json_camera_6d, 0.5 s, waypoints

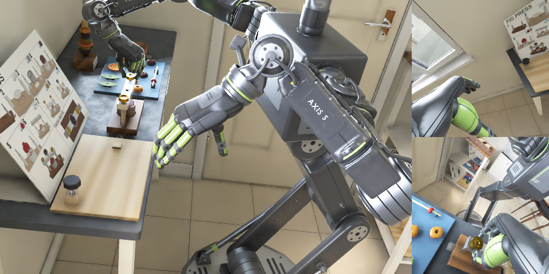R -236 -196 1458, -13 80 58, 99 16 -1, 13, tips 13 27 124, 15 66 125, 7 45 63, -10 43 56, -22 42 51. L -25 27 817, -13 82 56, 96 -5 28, 96, tips 15 12 123, 21 -106 124, 4 -106 125, -13 -107 122, -28 -104 102. Base. Camera 806, 13 -82 -56
{"right": {"position": [-0.236, -0.196, 1.458], "rotation": [0.105, -0.574, 0.812, 0.986, 0.165, -0.011], "gripper": 0.013, "thumb": [0.013, 0.027, 0.124], "index": [0.015, 0.066, 0.125], "middle": [0.007, 0.045, 0.063], "ring": [-0.010, 0.043, 0.056], "little": [-0.022, 0.042, 0.051]}, "left": {"position": [-0.025, 0.027, 0.817], "rotation": [-0.258, -0.575, 0.776, 0.958, -0.046, 0.284], "gripper": 0.096, "thumb": [0.015, 0.012, 0.123], "index": [0.021, -0.106, 0.124], "middle": [0.004, -0.106, 0.125], "ring": [-0.013, -0.107, 0.122], "little": [-0.028, -0.104, 0.102]}, "base": [0.000, 0.000, 0.000]}

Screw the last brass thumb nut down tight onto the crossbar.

{"right": {"position": [-0.237, -0.196, 1.460], "rotation": [0.923, -0.128, 0.364, 0.369, 0.571, -0.733], "gripper": 0.000, "thumb": [0.018, 0.039, 0.121], "index": [0.016, 0.055, 0.122], "middle": [0.007, 0.044, 0.063], "ring": [-0.010, 0.043, 0.056], "little": [-0.021, 0.041, 0.051]}, "left": {"position": [-0.025, 0.026, 0.817], "rotation": [-0.258, -0.576, 0.776, 0.958, -0.045, 0.285], "gripper": 0.096, "thumb": [0.015, 0.012, 0.123], "index": [0.021, -0.106, 0.124], "middle": [0.004, -0.106, 0.125], "ring": [-0.013, -0.107, 0.122], "little": [-0.028, -0.104, 0.102]}, "base": [0.000, 0.000, 0.000]}
